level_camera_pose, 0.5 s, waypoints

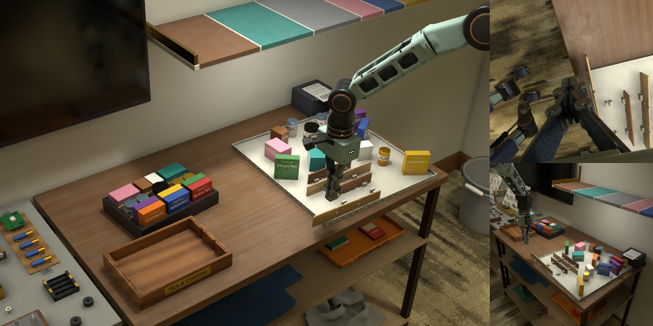R 248 1015 1359, 0 100 -1, -57 0 82, 0. Base. Camera 1163, 1 56 83, 100 -3 0
R562754590500600499443500582000 B500500500

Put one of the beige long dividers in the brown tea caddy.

R567756597498600499443500582026
